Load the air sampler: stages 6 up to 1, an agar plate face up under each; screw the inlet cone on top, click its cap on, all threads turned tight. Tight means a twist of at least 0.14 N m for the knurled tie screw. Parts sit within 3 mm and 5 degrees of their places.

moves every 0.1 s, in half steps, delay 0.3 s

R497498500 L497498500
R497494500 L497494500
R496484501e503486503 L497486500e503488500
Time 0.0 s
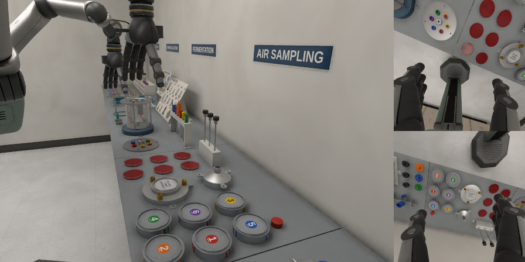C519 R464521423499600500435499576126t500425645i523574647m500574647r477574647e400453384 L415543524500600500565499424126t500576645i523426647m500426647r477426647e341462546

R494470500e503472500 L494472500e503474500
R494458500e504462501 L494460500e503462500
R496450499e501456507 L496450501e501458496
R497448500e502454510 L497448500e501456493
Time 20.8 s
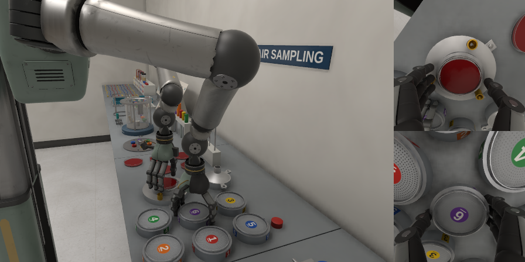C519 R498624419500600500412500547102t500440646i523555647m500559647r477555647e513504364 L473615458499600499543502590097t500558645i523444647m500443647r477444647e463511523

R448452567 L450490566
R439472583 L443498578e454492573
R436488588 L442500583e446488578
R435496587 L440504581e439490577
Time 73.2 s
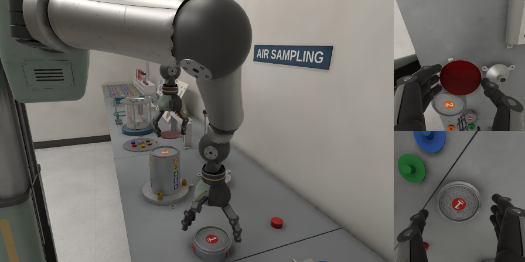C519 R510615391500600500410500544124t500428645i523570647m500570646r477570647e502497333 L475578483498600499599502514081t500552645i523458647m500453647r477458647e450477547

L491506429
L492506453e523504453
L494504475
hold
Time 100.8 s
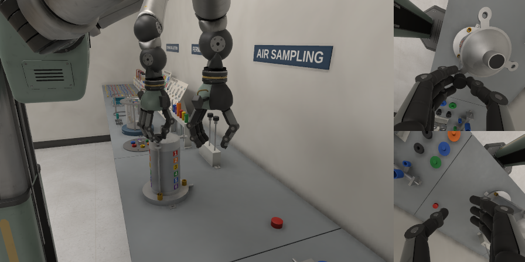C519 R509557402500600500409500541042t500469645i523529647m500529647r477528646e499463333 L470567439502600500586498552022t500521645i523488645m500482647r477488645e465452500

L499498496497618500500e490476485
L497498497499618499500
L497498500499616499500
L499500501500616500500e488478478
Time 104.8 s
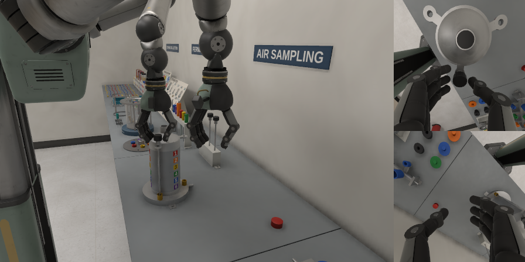C519 R509557402500600500409500541042t500469645i523529647m500529647r477528646e499463333 L470567439500600499600500497034t500526645i523475646m500474647r477475646e467457503

L497500500501386501500
L497498500501386501500
L497498500501386499500
L497498503501384499500t500496500i500503500m500504500r500503500e500498500
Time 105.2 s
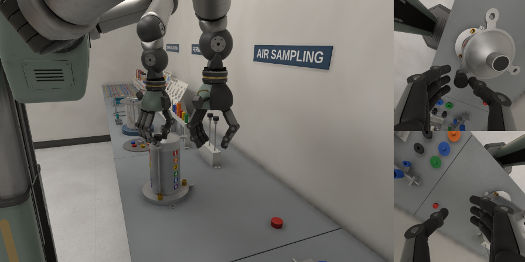C519 R509557402500600500409500541042t500469645i523529647m500529647r477528646e499463333 L470567439500600500566500575034t500526645i523475646m500474647r477475646e468462505

L496498501500386500500t500492500i500507500m500508500r500506500e497488497
L497498500500400500500t500494500i500510500m500511500r500509500
L497500500500420500500t500500499i500505500m500506499r500504500
Lt500501499i500505500m500505499r500504500
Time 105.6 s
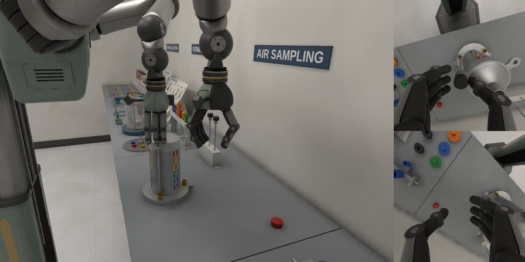C519 R509557402500600500409500541042t500469645i523529647m500529647r477528646e499463333 L470567439500600500485500599031t500525645i523476646m500476647r477476646e469466505

L497500500500514500500t500493498i500501500r500501500
L496500501500558500500t500482495i500506498m500508498r500506498e497484494
L497498503499588499500t500473490i500510496m500512496r500510496
L499498501499604499500t500473487i500511495m500515494r500511495
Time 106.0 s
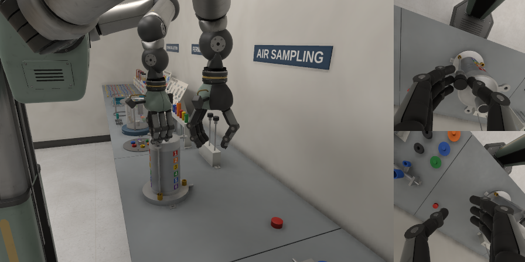C519 R509557402500600500409500541042t500469645i523529647m500529647r477528646e499463333 L470567439500600500445500583024t500524645i523484647m500483647r477483646e469467506

L500498497499610499500t500475489i500508497m500517494r500508497e494474489
L500498494500612500500t500479491i500503499r500503500
L500498492499610501500t500481492i500500501r500500501
L500496492499610501500t500483493i500498501m500518494r500498501
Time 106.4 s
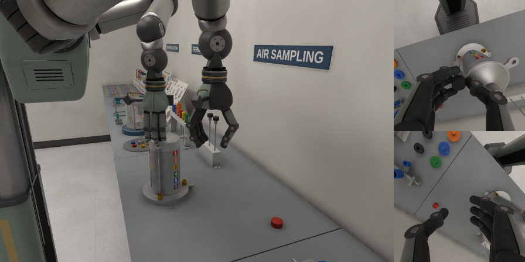C519 R509557402500600500409500541042t500469645i523529647m500529647r477528646e499463333 L469567440500600500508500600020t500518644i523494643m500481647r477492642e468464505

L499496493499610499500t500484494i500498501m500516495e493474487
L497498492499608499500t500485494i500497501m500515495r500497501e496482490
L496498490497610500500t500486495
L496498490497612500500t500487495
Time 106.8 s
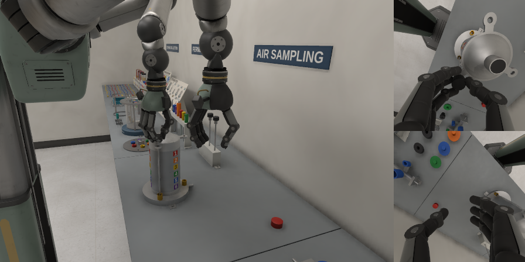C519 R509557402500600500409500541042t500469645i523529647m500529647r477528646e499463333 L470567440499600501579500561020t500519644i523494643m500481647r477493643e467459503

L494498492497612500500m500514495
L494498492499610499500
L491498492500612500500e491474480
L490498493499612501500e488472480
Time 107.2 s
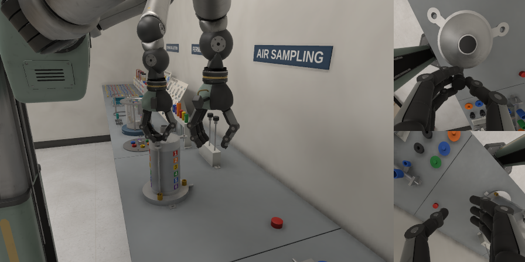C519 R509557402500600500409500541042t500469645i523529647m500529647r477528646e499463333 L470567440500600500599500484021t500519645i523492644m500481647r477491644e466455501

L491498494499610501500e490476485
L490498496497610500500e490478485
L489498497497612500500e490478485
L490498499499610501500e490478485
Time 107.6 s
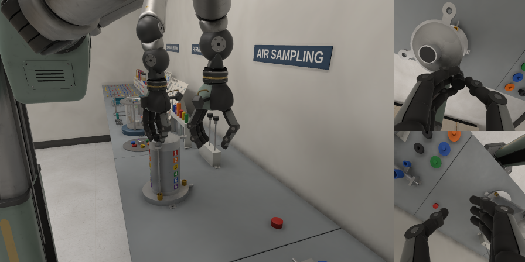C519 R509557402500600500409500542042t500469645i523529647m500529647r477528646e499463333 L471567439500600501555501416021t500518645i523492644m500480647r477491644e464449497

L492498500499610501500t500489496m500516495e490480482
L492498500499610501500
L493498501499610501500m500517495
L494498503499610501500
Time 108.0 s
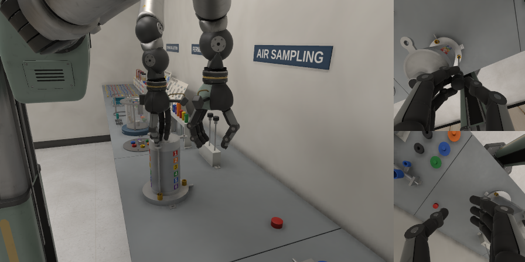C519 R509557402500600500409500542042t500469645i523529647m500529647r477528646e499463333 L471567439500600500475500403021t500518644i523492644m500479647r477491644e462444493

L494498503497610500500e484478476
L494498503499596499500t500494498m500509498
L496498501500574500500t500499500m500499500
L497498503499548501500t500501500
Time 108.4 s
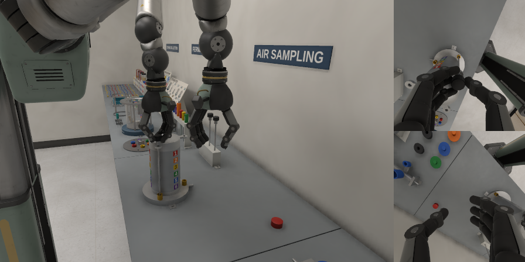C519 R509557402500600500409500542042t500469645i523529647m500529647r477528646e499463333 L470567438500600500411500454021t500518645i523492644m500480647r477491644e459440489

L499498501499520501500i500499500m500499500r500499500
L499498501500504500500t500501499i500498500r500498500
Lt500501499i500497500m500499499r500497500
Lt500505499i500494500m500496499r500494500
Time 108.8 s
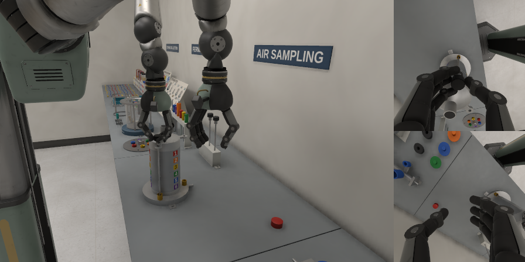C519 R509557402500600500409500541042t500469645i523529647m500529647r477528646e499463333 L470567439500600500400500500024t500520645i523492644m500478648r477491644e457436485

Lt500508500i500488502m500495499r500489502
Li500488502m500497499r500489502
Lt500503500i500490502m500499500r500491502
L497500503500488500500m500501500
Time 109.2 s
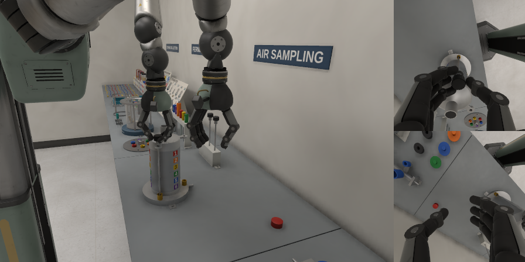C519 R509557402500600500409500541042t500469645i523529647m500529647r477528646e499463333 L470567439500600500400500501029t500523644i523488644m500476647r477486644e456436485

L497500503500466500500i500497501r500497501
L497498500500438500500i500498501
L497498500500412500500
L497500500500396500500
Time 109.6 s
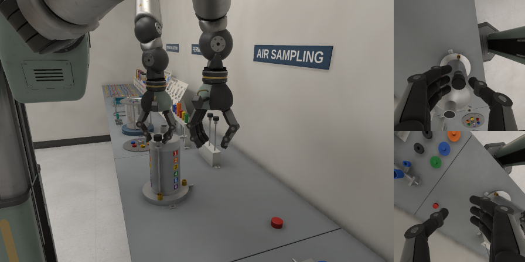C519 R509557402500600500409500541042t500469645i523529647m500529647r477528646e499463333 L470567439500600500400500493035t500527645i523477646m500474647r477476646e457436485

L499500501501392499500e512520517
L497498503501392499500
L496498499500392500500
L497498500500392500500
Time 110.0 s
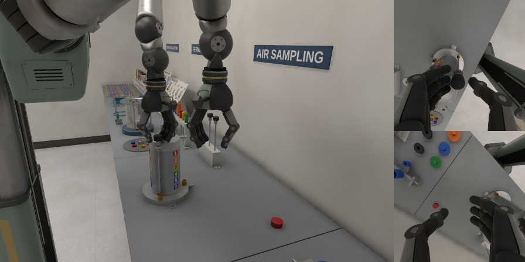C519 R509557402500600500409500541042t500469645i523529647m500529647r477528646e499463333 L470567439500600500427499432034t500527644i523475647m500475647r477476647e460440490

L499498501500390500500e512522517
L497500503501392501500
L496500501503392500500
L496498501501392499500
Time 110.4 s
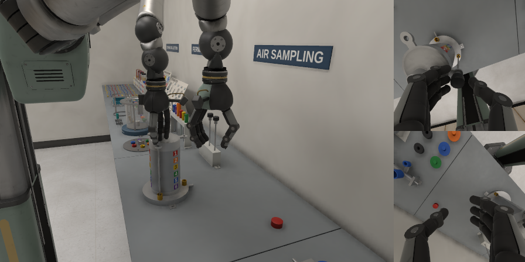C519 R509557402500600500409500541042t500469645i523529647m500529647r477528646e499463333 L470567439500600500500500400034t500527644i523475647m500475647r477476647e462445495

L497498500501392499500e509522514
L496500501500392500500
L497498500500390500500
L497498500500392500500e509522511
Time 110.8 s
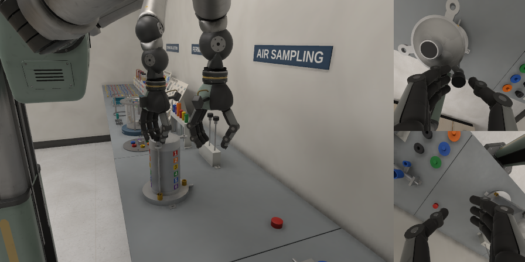C519 R509557402500600500409500541042t500469645i523529647m500529647r477528646e499463333 L470567439500600500574500432034t500527644i523475647m500475647r477476647e464450498

L497500500500392500500
L496500501501392499500
L496498501501392499500
L497498500500390500500e506522508
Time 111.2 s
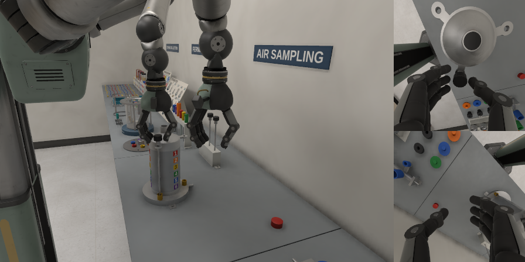C519 R509557402500600500409500541042t500469645i523529647m500529647r477528646e499463333 L470567439500600500600500509034t500527644i523475647m500475647r477476647e466455501

L499498501500390500500
L499498501500392500500
L499500501500392500500e504522507
L497500500500392500500t500497500i500504500m500504500r500503500
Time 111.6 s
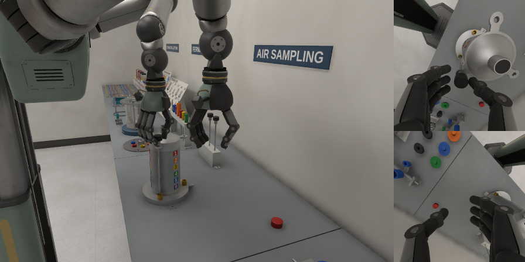C519 R509557402500600500409500541042t500469645i523529647m500529647r477528646e499463333 L470567439500600500561500579034t500527644i523475647m500475647r477476647e468461503

L496498501500392500500t500494500i500507500m500507500r500507500e501510504
L496498501500402500500t500491500m500510500r500510500e499494499
L496498501500426500500t500493501i500505500m500505500r500505500
Lt500502500i500505500m500505500r500505500
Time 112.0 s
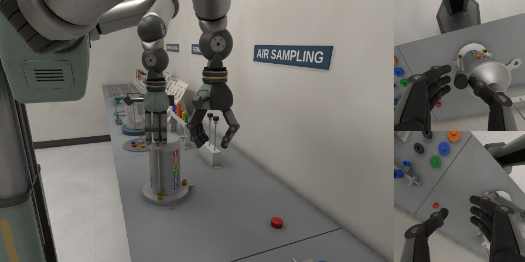C519 R509557402500600500409500541042t500469645i523529647m500529647r477528646e499463333 L470567439500600500483500599032t500526644i523477647m500476647r477477647e469466505

L497500500500514500500t500492497i500504499m500505498r500503499e499492496
L497500500500558500500t500482492i500508497m500510496r500508497
L497500500500588500500t500475489i500510495m500512495r500510495
L500498500499602499500t500478490e494478492
